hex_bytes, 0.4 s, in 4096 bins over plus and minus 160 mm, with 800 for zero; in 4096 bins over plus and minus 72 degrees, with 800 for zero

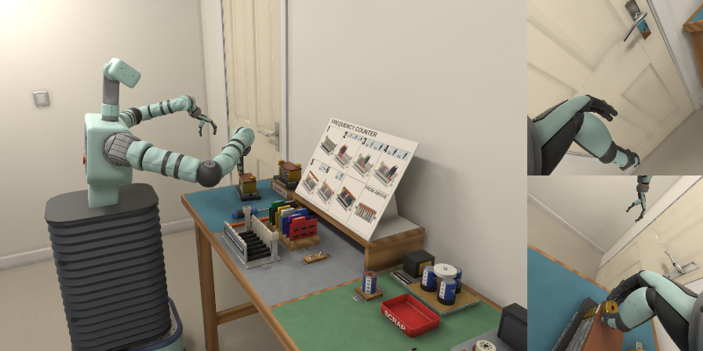R -114 562 1660, -1 100 0, -10 0 100, 18, tips 11 22 104, 18 52 105, 4 53 105. L -317 510 2157, 0 100 0, -91 0 -41, 66, tips 13 0 104, 18 -78 105, 3 -79 106. Base. Camera 658, -1 33 94, 100 2 0

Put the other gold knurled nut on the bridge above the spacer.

8057F48018017FE780CD77EE70D84181687E8227F985481B8008008008008008002F0800800800800800800800800800800800800
